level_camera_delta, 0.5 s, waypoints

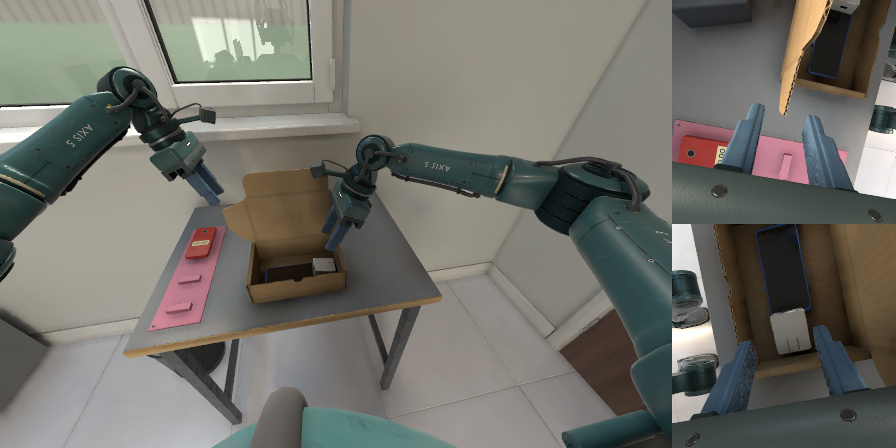R -15 349 400, -43 90 -9, -20 1 98, 49. L -262 261 439, 35 93 5, 19 -2 -98, 34. Base. Camera 1184, 0 62 79, 100 0 0

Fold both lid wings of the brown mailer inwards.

R563421530500499494491 L500500500 B500500500
